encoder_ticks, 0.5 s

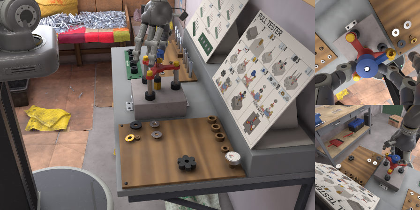R joints -33 22 -46 117 2 59 96, 507 -54 217, -5 -3 -100, -70 -71 6, 41, tips 0 -34 176, 30 94 176, 0 30 178, -30 95 176. Torso joints 777. Camera 220 -1124 716, 22 81 -55, 97 -26 0
1667,2295,1521,3384,2067,2722,3139,41,0,-34,176,30,94,176,0,30,178,-30,95,176,777

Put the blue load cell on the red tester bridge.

1690,2330,1544,3398,2119,2672,3126,26,0,-18,171,30,94,176,0,8,171,-30,95,176,777
